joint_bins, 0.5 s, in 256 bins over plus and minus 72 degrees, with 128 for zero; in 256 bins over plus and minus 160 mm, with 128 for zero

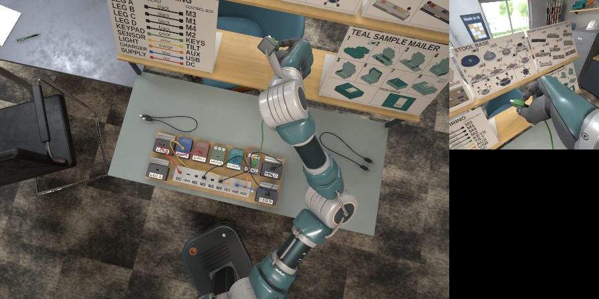R joints 122 62 -78 76 -131 95 -83, 594 -502 1535, 69 4 -72, 9 -100 4, 1, tips 16 36 124, 16 58 125, 6 45 62, -10 43 55, -22 42 51. Torso joints 847. Base. Camera 338 -241 2155, 15 -7 -99, -45 -89 -1

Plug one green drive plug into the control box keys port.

127 115 127 117 132 129 119 0 128 129 128 128 127 127 128 128 128 128 128 128 128 128 128 128 128 128 128
